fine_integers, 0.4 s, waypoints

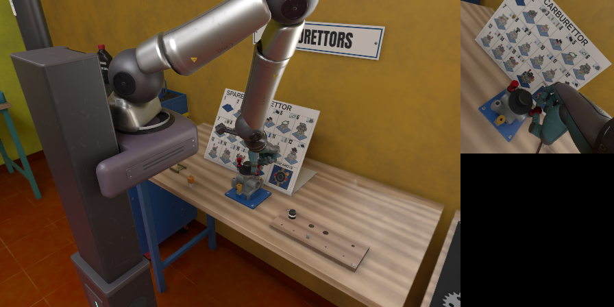R 389 -93 115, 0 0 -100, 97 25 0, 3, tips 18 33 106, 20 59 108, 6 44 73, -10 41 65, -22 40 59. Base. Camera -316 -592 657, 66 58 -48, 65 -76 -2
38884,-9300,11510,-19206,-24850,-84,348,1800,3259,10565,1986,5859,10754,643,4356,7340,-970,4051,6537,-2158,3957,5854,0,0,0

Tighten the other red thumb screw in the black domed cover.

38809,-9273,11559,-19837,-24328,-99,0,2064,5718,9172,2327,3469,9071,644,4359,6877,-967,4050,6085,-2058,4057,5554,-4,-1,0
